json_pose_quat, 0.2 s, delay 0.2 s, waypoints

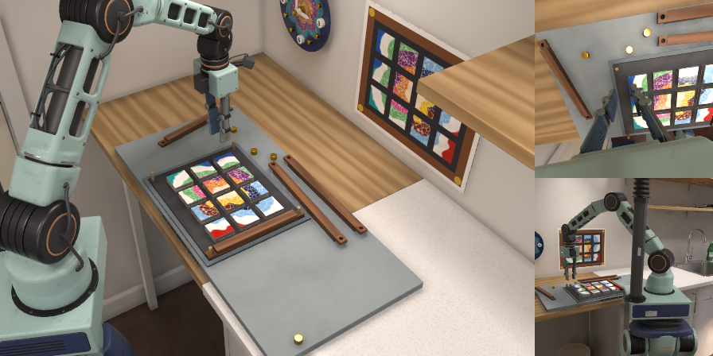R 359 455 110, 0 -1 -100, 52 -85 1, 31. Base. Camera 305 -756 1000, 11 75 -65, 99 -14 0
{"arm": {"position": [0.359, 0.455, 0.110], "rotation": [0.003, 0.962, 0.271, -0.001], "gripper": 0.031}, "base": [0.000, 0.000, 0.000]}

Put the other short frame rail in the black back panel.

{"arm": {"position": [0.341, 0.512, 0.109], "rotation": [0.000, 0.966, 0.260, 0.001]}}
